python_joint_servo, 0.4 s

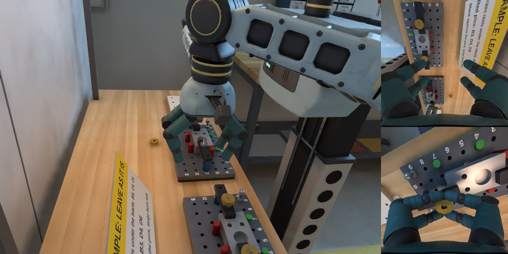R joints 78 46 -95 133 -106 86 -160, 312 -111 76, 0 0 -100, 37 93 0, 0, tips 19 -8 107, 19 7 108, -19 8 108, -19 -8 108. L joints 122 73 -108 117 -76 97 44, 403 300 251, 0 0 -100, 100 -1 0, 64, tips 19 40 124, 19 -39 124, -19 -40 124, -19 40 124. Torso joints 738. Base. Camera 513 667 516, -20 -84 -50, -98 18 9
right.servo_j([1.355, 0.802, -1.666, 2.329, -1.852, 1.493, -2.791])
right.gripper.move(0.000)
right.move_thumb(0.019, -0.008, 0.107)
right.move_index(0.019, 0.007, 0.108)
right.move_middle(-0.019, 0.008, 0.108)
right.move_ring(-0.019, -0.008, 0.108)
left.servo_j([2.133, 1.268, -1.879, 2.050, -1.321, 1.699, 0.761])
left.gripper.move(0.064)
left.move_thumb(0.019, 0.040, 0.124)
left.move_index(0.019, -0.039, 0.124)
left.move_middle(-0.019, -0.040, 0.124)
left.move_ring(-0.019, 0.040, 0.124)
torso.move(0.738)
base.move(0.000, 0.000, 0.000)

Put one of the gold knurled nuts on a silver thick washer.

right.servo_j([1.302, 0.802, -1.633, 2.328, -1.889, 1.513, -2.266])
right.move_thumb(0.019, -0.006, 0.106)
right.move_index(0.019, 0.002, 0.104)
right.move_middle(-0.019, 0.004, 0.104)
right.move_ring(-0.019, -0.002, 0.104)
left.servo_j([2.133, 1.267, -1.879, 2.049, -1.321, 1.699, 0.761])
left.move_thumb(0.019, 0.041, 0.124)
left.move_middle(-0.019, -0.039, 0.123)
